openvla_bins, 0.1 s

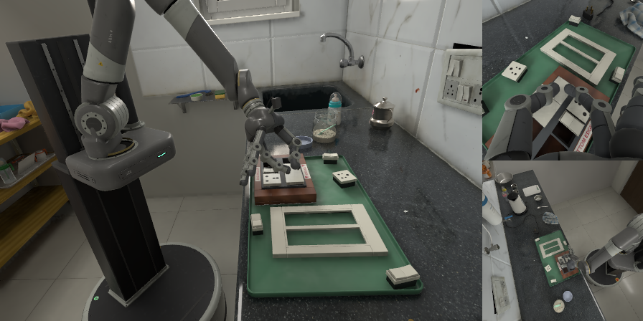R 125 11 734, 47 83 -29, -84 32 -44, 7, tips 0 -18 175, 30 124 157, 0 13 178, -30 125 157. Base. Camera 444, -9 -88 -46

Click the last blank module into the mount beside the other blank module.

128 129 128 128 128 128 3 128 129 127 128 127 129 128 123 126 128 126 129 128 128 128
